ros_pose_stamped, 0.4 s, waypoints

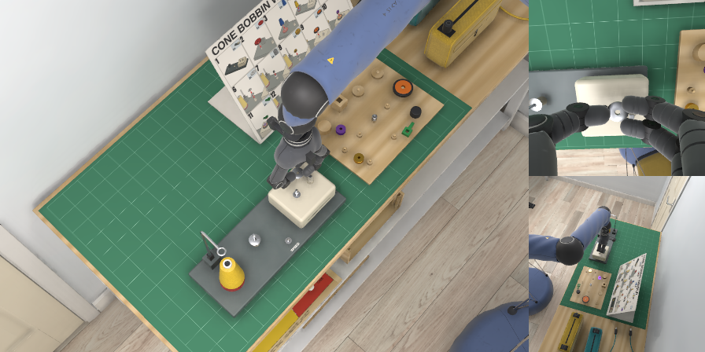R 806 -130 964, 1 0 -100, -53 -85 -1, 12, tips 0 -20 158, 15 15 160, -15 15 160. Base. Camera 603 506 2366, 18 -39 -90, -95 -30 -6
pose: {position: {x: 0.8061, y: -0.1305, z: 0.9643}, orientation: {x: -0.961, y: 0.278, z: -0.007, w: 0.004}}
gripper: {position: 0.0121}
thumb: {thumb_x: 0.0000, thumb_y: -0.0195, thumb_z: 0.1585}
index: {index_x: 0.0152, index_y: 0.0149, index_z: 0.1598}
middle: {middle_x: -0.0152, middle_y: 0.0153, middle_z: 0.1599}
base: {forward: 0.0000, left: 0.0000, turn_left: 0.000}

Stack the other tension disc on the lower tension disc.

pose: {position: {x: 0.8555, y: -0.0002, z: 0.9584}, orientation: {x: -0.950, y: 0.311, z: -0.013, w: 0.015}}
gripper: {position: 0.0000}
thumb: {thumb_x: 0.0000, thumb_y: -0.0166, thumb_z: 0.1572}
index: {index_x: 0.0152, index_y: 0.0128, index_z: 0.1588}
middle: {middle_x: -0.0152, middle_y: 0.0131, middle_z: 0.1589}
base: {forward: 0.0000, left: 0.0001, turn_left: 0.000}
